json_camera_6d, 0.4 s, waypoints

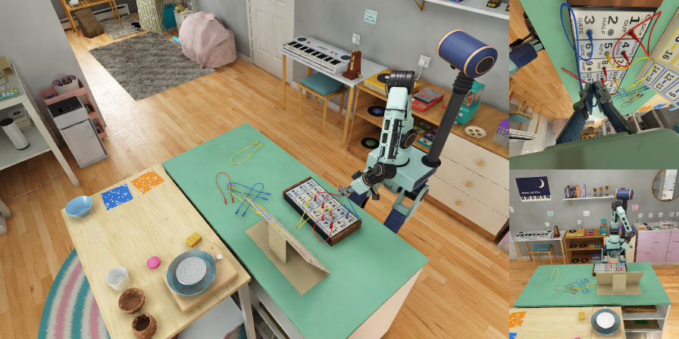R 416 109 1546, -36 37 85, -66 54 -52, 7. Base. Camera 1342, -6 -73 -68
{"arm": {"position": [0.416, 0.109, 1.546], "rotation": [0.655, 0.754, -0.053, -0.664, 0.541, -0.516], "gripper": 0.007}, "base": [0.000, 0.000, 0.000]}

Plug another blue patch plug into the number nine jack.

{"arm": {"position": [0.396, 0.132, 1.617], "rotation": [0.582, 0.803, 0.127, -0.644, 0.550, -0.531], "gripper": 0.000}, "base": [0.000, 0.000, 0.000]}
